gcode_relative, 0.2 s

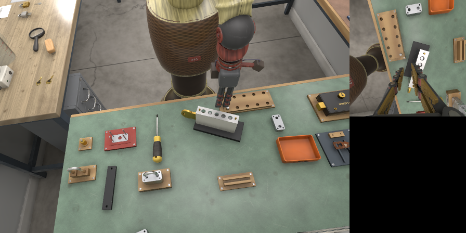R 513 38 136, 0 -1 -100, 98 -18 0, 24. Base. Camera 902 -130 753, -50 0 -87, 15 98 -9

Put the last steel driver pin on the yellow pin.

G91 G1 X-10.6 Y17.8 Z-15.4 A0.3 B0.1 C5.1 S24.0
